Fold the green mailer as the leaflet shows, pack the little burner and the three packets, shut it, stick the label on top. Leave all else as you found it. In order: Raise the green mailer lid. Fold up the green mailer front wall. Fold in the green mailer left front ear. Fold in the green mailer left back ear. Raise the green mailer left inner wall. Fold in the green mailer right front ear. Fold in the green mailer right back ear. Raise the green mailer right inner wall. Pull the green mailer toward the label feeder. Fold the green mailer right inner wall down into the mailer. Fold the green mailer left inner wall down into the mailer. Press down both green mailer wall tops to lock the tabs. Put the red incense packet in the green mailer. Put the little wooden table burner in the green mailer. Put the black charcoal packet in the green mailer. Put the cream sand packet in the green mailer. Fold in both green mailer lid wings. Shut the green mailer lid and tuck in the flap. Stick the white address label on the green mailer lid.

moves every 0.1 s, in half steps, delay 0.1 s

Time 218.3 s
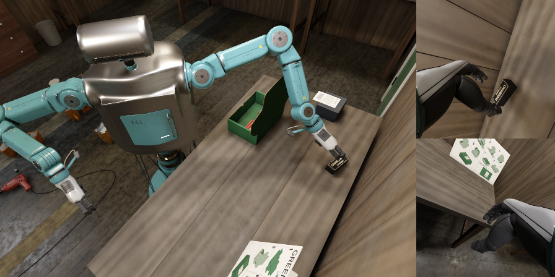C552 R365717349509600502556496417062t515508624i521586625m504585625e287658408 L607722399542590514447512584075t515498625i521408625m504408625e551631460

L498498500500500500500
hold
hold
L515526495500498500500
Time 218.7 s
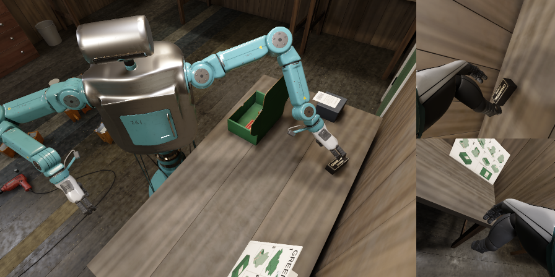C552 R365717349509600502556496417062t515508624i521586625m504585625e287658408 L607722399542590513447513584075t515498625i521408625m504408625e551632461

L528552492t500499500i500502500m500502500
L535564491500498500500m500501500
L535562491t500494500i500505500m500503500
L534556493500498498500t500497500m500505500
